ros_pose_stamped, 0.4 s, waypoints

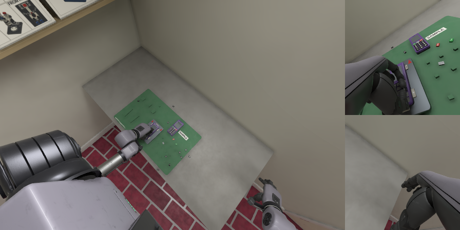R 428 -319 131, 0 0 -100, 100 0 0, 96, tips 15 -12 123, 26 105 124, 5 106 125, -16 106 122, -40 102 103. L 244 303 30, 1 -5 -100, -99 -15 0, 0, tips 15 -35 109, 21 -54 110, 5 -45 64, -12 -43 57, -28 -39 52. Base. Head 45 68. Camera 201 40 889, 27 27 -92, 70 -71 0
right_pose: {position: {x: 0.4283, y: -0.3190, z: 0.1308}, orientation: {x: -0.707, y: -0.707, z: 0.002, w: 0.001}}
right_gripper: {position: 0.0960}
right_thumb: {thumb_x: 0.0150, thumb_y: -0.0120, thumb_z: 0.1231}
right_index: {index_x: 0.0259, index_y: 0.1055, index_z: 0.1244}
right_middle: {middle_x: 0.0050, middle_y: 0.1062, middle_z: 0.1253}
right_ring: {ring_x: -0.0161, ring_y: 0.1062, ring_z: 0.1217}
right_little: {little_x: -0.0397, little_y: 0.1020, little_z: 0.1032}
left_pose: {position: {x: 0.2437, y: 0.3029, z: 0.0297}, orientation: {x: 0.759, y: -0.651, z: 0.019, w: 0.018}}
left_gripper: {position: 0.0000}
left_thumb: {thumb_x: 0.0154, thumb_y: -0.0352, thumb_z: 0.1086}
left_index: {index_x: 0.0215, index_y: -0.0542, index_z: 0.1102}
left_middle: {middle_x: 0.0050, middle_y: -0.0445, middle_z: 0.0642}
left_ring: {ring_x: -0.0117, ring_y: -0.0427, ring_z: 0.0571}
left_little: {little_x: -0.0275, little_y: -0.0393, little_z: 0.0524}
base: {forward: 0.0000, left: 0.0000, turn_left: 0.000}
head: {pan: 0.777, tilt: 1.181}

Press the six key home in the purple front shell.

right_pose: {position: {x: 0.4283, y: -0.3189, z: 0.1308}, orientation: {x: -0.707, y: -0.707, z: 0.001, w: 0.001}}
right_thumb: {thumb_x: 0.0150, thumb_y: -0.0119, thumb_z: 0.1231}
right_index: {index_x: 0.0259, index_y: 0.1054, index_z: 0.1244}
right_ring: {ring_x: -0.0161, ring_y: 0.1062, ring_z: 0.1218}
left_pose: {position: {x: 0.2437, y: 0.3030, z: 0.0298}, orientation: {x: 0.759, y: -0.651, z: 0.019, w: 0.018}}
left_gripper: {position: 0.0039}
left_thumb: {thumb_x: 0.0154, thumb_y: -0.0330, thumb_z: 0.1087}
left_index: {index_x: 0.0215, index_y: -0.0600, index_z: 0.1102}
left_middle: {middle_x: 0.0050, middle_y: -0.0435, middle_z: 0.0727}
left_ring: {ring_x: -0.0117, ring_y: -0.0406, ring_z: 0.0638}
left_little: {little_x: -0.0274, little_y: -0.0377, little_z: 0.0584}
base: {forward: 0.0000, left: 0.0002, turn_left: 0.000}
